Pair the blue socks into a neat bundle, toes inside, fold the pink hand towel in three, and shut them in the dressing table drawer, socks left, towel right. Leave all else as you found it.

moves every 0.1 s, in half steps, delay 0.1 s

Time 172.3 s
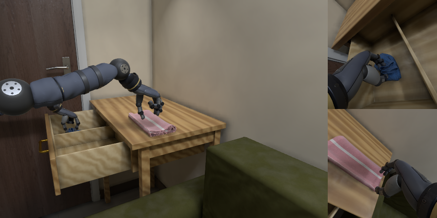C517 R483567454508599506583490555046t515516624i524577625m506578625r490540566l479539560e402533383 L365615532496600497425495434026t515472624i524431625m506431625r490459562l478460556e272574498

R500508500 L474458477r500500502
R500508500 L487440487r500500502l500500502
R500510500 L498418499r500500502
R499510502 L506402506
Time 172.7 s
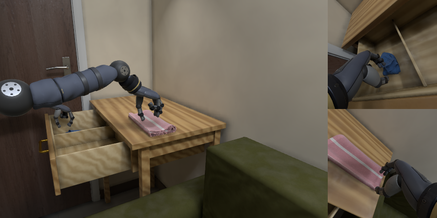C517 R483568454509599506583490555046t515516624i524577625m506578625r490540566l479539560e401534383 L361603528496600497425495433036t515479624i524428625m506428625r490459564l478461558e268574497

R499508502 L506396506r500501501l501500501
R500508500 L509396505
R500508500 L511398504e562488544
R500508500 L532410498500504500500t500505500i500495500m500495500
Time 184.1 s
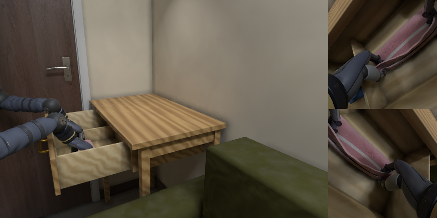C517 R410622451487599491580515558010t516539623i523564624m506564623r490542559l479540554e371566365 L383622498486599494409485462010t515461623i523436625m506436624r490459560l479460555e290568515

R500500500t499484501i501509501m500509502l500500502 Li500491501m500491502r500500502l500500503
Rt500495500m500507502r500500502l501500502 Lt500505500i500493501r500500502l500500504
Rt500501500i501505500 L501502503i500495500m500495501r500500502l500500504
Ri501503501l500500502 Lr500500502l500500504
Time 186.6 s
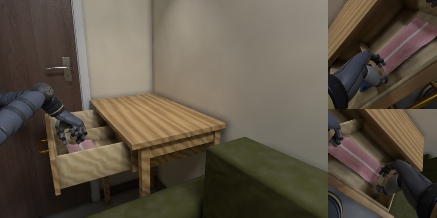C517 R405591449492599494580510559030t515524625i524570626m506570625r491540566l478539559e375562361 L377606495486599494409485462035t515478624i524428626m506428625r490460566l478461560e286567518

R467440492532494458500t500506500i500493500m500494500 L504440500
R463458492537492454500t501509497i499495498m500496498r500500499l501500499e452502425 L506440501
R458472489538492453500t500502500i500497500m500497500r499500500l501500500 L510442506501500498500
R453480486538494453500t501505498i500496499m500497499 L517446510502500497500
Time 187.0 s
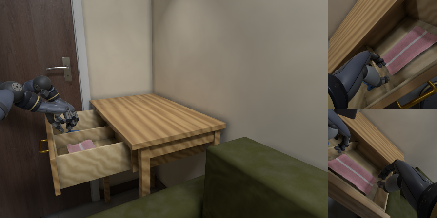C517 R399579448523596519574471560006t515537624i523558625m506559625r490540566l479539559e369563349 L379593496487599494409485462035t515478624i524428626m506428625r490460566l478461560e291565520

R442492480535496458500t501511496i499493498m500494498r500500497l500500498 L522452513503500495500
R436504474531496463500t500501500i500499500m500499500r501500500l500499500 L526458518502500492500
R431518468527496467500t500504499i499498499m500498499r500500499l500500499 L530464520504500489500
R426536463521496473500t499494503i501503501m500502502r500500502l500500502 L535470523505500487500
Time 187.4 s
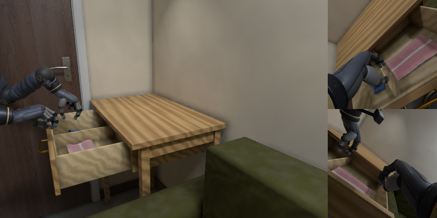C517 R387576443548577542559436550000t516542622i523555625m506555624r491540565l479539558e348563332 L384583499492600496408491462035t515478624i524428626m506428625r490460566l478461560e296563522

R426550463516498477500l500500501e423478457 L540470526506500485500
R442564472512498484500e460484476 L544470528507500484500
R464572483509498489500t500498500e484496495 L546470532507500484500
R485578494 L546472532506500482500
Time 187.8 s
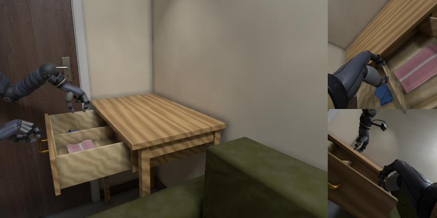C517 R374587437558563551547423542004t515537625i524557625m506557626r490540566l479539560e332560323 L393576505503600502408504462035t515478624i524428626m506428625r490460566l478461560e300561523

R499578502 L544470531506500482500
R505574503 L537474527506500485500
R508568502500500500500 L532478521505500487500
R516546507 L524486514503500490500
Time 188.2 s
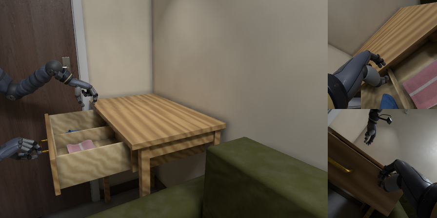C517 R374604437559562551546421541005t515537624i524557625m506557626r490540566l479539560e332562326 L403570512515599506409516462035t515478624i524428626m506428625r490460566l478461560e303558525

R519524511 L515490509501500494500
R512510507 L507494504502500497500
L502498501
hold
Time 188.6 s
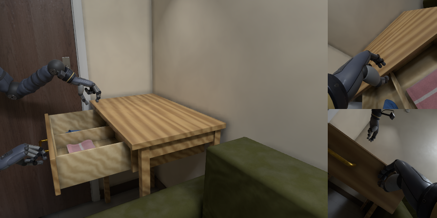C517 R377609438559562552546421541005t515537624i524557625m506557626r490540566l479539560e334565330 L406568514519598508409520463035t515478624i524428626m506428625r490460566l478461560e305558525

hold
R515500509
R529500517
R535500519
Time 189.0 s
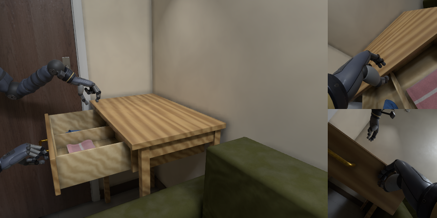C517 R379609440559562552546421541004t515537624i524557625m506555625r490540566l479539560e335565331 L406568514519598508410520463035t515478624i524428626m506428625r490460566l478461560e305558525

R540500519
R554504527m500507503
R565504532m500509503
R577504539m500511504 L503502502
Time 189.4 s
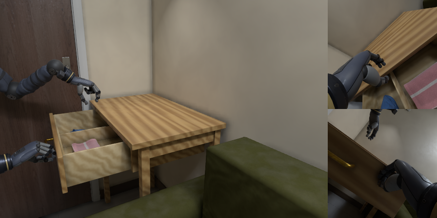C517 R386608444560561552545421541002t515537624i524557625m506550623r490540566l479539560e338567335 L406568514519598508410521463035t515478624i524428626m506428625r490460566l478461560e304558525

R584504543m500511504
R587502545m501512505
R587502545m501512505
R587502545m501513505
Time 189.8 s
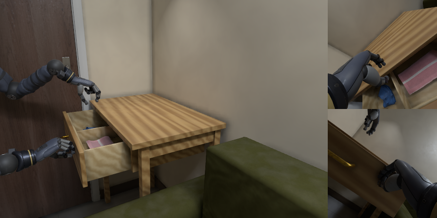C517 R402609453560561552546421541003t515537624i524557625m506553623r490540566l479539560e345570344 L406568514519598508410521463035t515478624i524428626m506428625r490460566l478461560e304558525

R586500547m501513505
R586500547m501513505
R586500547m501514505
R586500547
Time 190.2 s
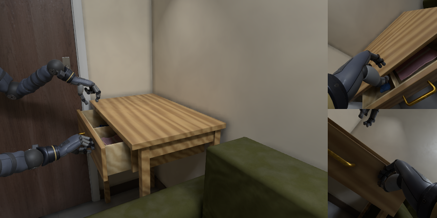C517 R419609462560561552546421541004t515537624i524557625m506555625r490540566l479539560e354571355 L406568514519598508410521463035t515478624i524428626m506428625r490460566l478461560e305558525

R583498545
R570498539m500513504
R553498529
R532498517m500514504
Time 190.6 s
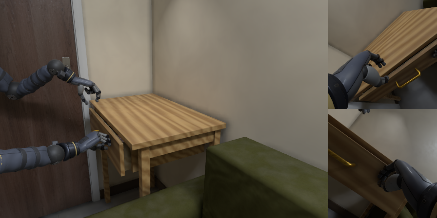C517 R434609471560562552546421541004t515537624i524557625m506556625r490540566l479539560e364570367 L406568514519598508410520463035t515478624i524428626m506428625r490460566l478461560e305558525

hold
Rm501513504
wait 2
R509496505
R510496506m501513504
R515496509
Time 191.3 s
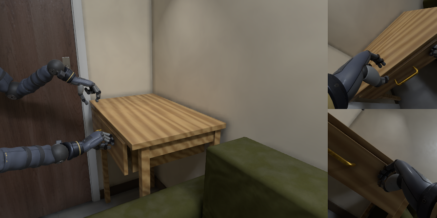C517 R436609472560562551546421541005t515537624i524557625m506557625r490540566l479539560e366569369 L406568514519598508410520463035t515478624i524428626m506428625r490460566l478461560e305558525

R519496511
R519496511
R517496510
R517496510
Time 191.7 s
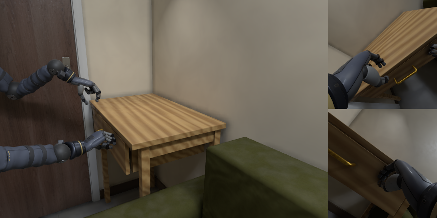C517 R438609473560562551546421541005t515537624i524557625m506557625r490540566l479539560e367568371 L406568514519598508410520463035t515478624i524428626m506428625r490460566l478461560e305558525

R517496510
R519496511
R519498511
R521500512
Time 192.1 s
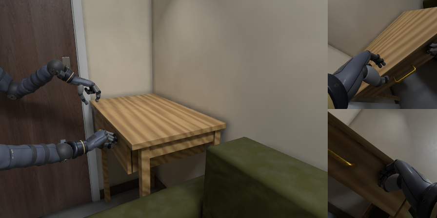C517 R439609474560562552546421541004t515537624i524557625m506555625r490540566l479539560e368568373 L406568514519598508410521463035t515478624i524428626m506428625r490460566l478461560e305558525

R525500513m501517506
R527502514
R529504515m501521507
R533506515i500502501m501524508
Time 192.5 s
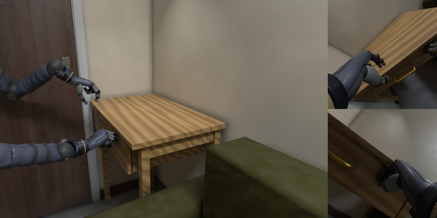C517 R440608474560561552545421540001t515537624i524555625m506550622r490540566l479539560e369567374 L405568513519598508410521463035t515478624i524428626m506428625r490460566l478461560e305558525

R504506500499500502500m501526508
Rm501529509
Rm501524506
Rm501523506
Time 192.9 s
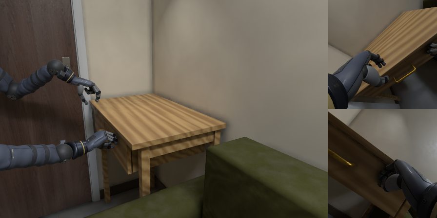C517 R439609474561560552545420540004t515537624i524557626m506555625r490540566l479539560e368568373 L406568514519598508409520463035t515478624i524428626m506428625r490460566l478461560e305558525

hold
hold
R495492497498498503500
R473488484
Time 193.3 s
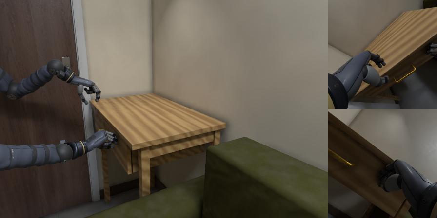C517 R439609474560561552545421540005t515537624i524557626m506556625r490540566l479539560e368568373 L406568514519598508410521463035t515478624i524428626m506428625r490460566l478461560e305558525

R454480472497500505500m501516504
R443476466493500508500t500495500i500505499m500505499
R447468468491500511500t500487500i500513500m499498496 L499498497
R460460474487500513500t500483500i500515500m499499496e477500453
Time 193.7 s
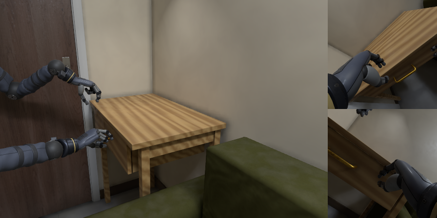C517 R430606468558565550548424543017t515536624i524558625m507577631r490540566l479539560e360571363 L406568514519598508410520463035t515478624i524428626m506428625r490460566l478461560e305558525

R466458480486500515500i500512500m500499496e515482451
R463454480483500520500m500499498e556462449
R458446480477498526500 L499500502
R461452479477498526500
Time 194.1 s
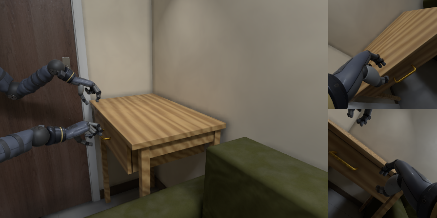C517 R421596463549576543557435550039t515520624i524574625m506575625r490540566l479539560e362567352 L406568514519598508410520463035t515478624i524428626m506428625r490460566l478461560e305558525

R468464483483498520500
R480478490488498512500
hold
hold
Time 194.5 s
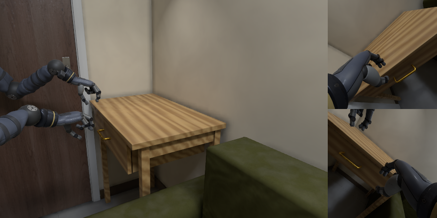C517 R414588459537587533565451558040t515519624i524574625m506574625r490540566l479539560e372560348 L406568514519598508409520463035t515478624i524428626m506428625r490460566l478461560e304558525

hold
hold
hold
hold
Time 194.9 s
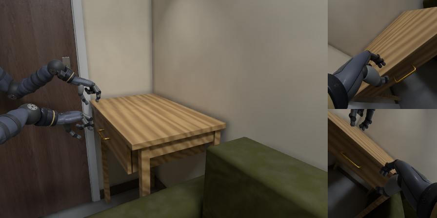C517 R414588459537587532565451559040t515519624i524574625m506574625r490540566l479539560e372560348 L406568514519598508409520463035t515478624i524428626m506428625r490460566l478461560e304558525

hold
hold
hold
hold
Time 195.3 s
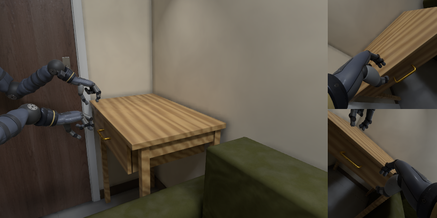C517 R414588459537587532565451559040t515519624i524574625m506574625r490540566l479539560e372560348 L406568514519598508409520463035t515478624i524428626m506428625r490460566l478461560e304558525

done
